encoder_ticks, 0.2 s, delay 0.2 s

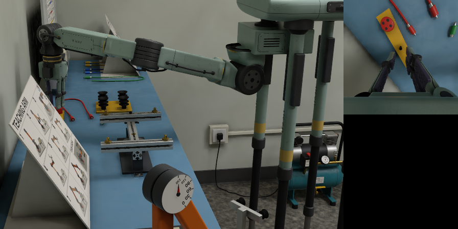R joints -16 107 97 51 73 95 82, 879 -122 933, 0 0 -100, -89 46 0, 26. Torso joints 618. Base. Camera 740 1611 1452, -15 -94 -32, -99 16 1
1871,3262,3152,2634,2875,3127,2981,26,618,0,0,2048

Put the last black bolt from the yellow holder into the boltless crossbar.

1861,3238,3161,2661,2886,3098,2969,26,618,0,0,2048
